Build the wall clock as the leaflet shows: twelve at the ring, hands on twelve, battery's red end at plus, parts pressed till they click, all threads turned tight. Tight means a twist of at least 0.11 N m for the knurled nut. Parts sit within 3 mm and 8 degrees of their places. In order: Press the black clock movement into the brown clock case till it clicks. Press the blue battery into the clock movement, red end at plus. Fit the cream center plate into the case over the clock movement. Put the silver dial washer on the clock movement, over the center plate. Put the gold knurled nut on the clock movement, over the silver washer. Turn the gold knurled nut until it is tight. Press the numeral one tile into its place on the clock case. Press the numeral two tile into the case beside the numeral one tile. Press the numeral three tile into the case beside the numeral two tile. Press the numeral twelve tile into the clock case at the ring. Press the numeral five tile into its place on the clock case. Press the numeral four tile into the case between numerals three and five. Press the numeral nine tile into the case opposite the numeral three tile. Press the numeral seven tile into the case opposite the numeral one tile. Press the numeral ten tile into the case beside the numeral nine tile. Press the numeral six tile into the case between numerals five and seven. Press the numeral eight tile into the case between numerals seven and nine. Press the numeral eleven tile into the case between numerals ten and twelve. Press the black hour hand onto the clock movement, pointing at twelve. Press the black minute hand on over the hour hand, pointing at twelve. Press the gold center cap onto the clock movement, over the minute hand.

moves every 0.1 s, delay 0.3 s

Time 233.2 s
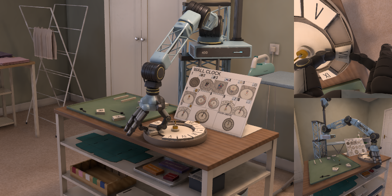C515 R507667719498600500404498473039t500466656i530616665m500528658r470614665e565542803

R497492537500505501500i500505496r500507494
R496496550500509500500i500505496e508461511
R496498559500514500500i500505496r500503497
R496500562501518500500t500500501
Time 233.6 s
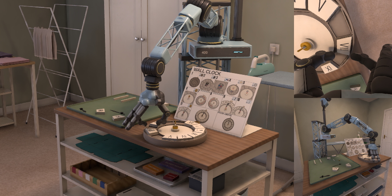C515 R506663728497600500403497476044t500465657i530620661m500532659r470621660e567531805

R496501563501520500500
R495501563501520500500
R496500564501519500500
R497501564501519500500
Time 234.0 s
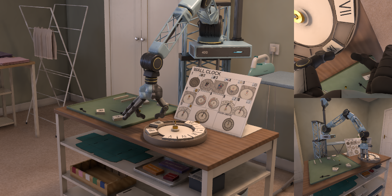C515 R505663754497600500400497501044t500465658i530624658m500532660r470624657e569515811

R496501563501520500500
R495501563501520500500
R495501563501519500500
R495501564501519500500
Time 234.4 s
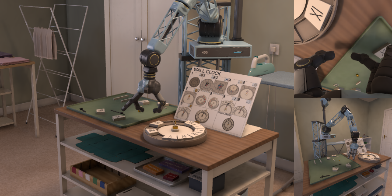C515 R503663782497600501405497531044t500465658i530624657m500532660r470624657e567504818

R495501563501520500500
R495501563501520500500
R496501563501519500500
R496501564501519499500e478490520
